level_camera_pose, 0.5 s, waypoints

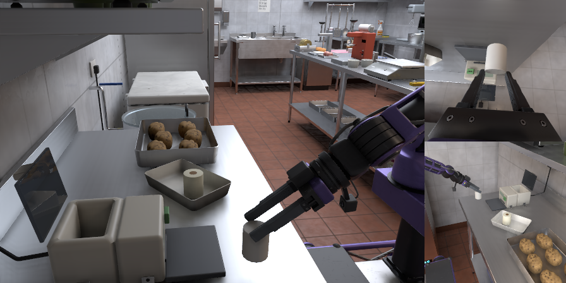R 74 353 511, -79 62 -6, 7 0 -100, 46. Camera 459, 0 36 93, 100 0 0
R519588378421562494507500400046

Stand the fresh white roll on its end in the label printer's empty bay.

R497570380422562493509500400036
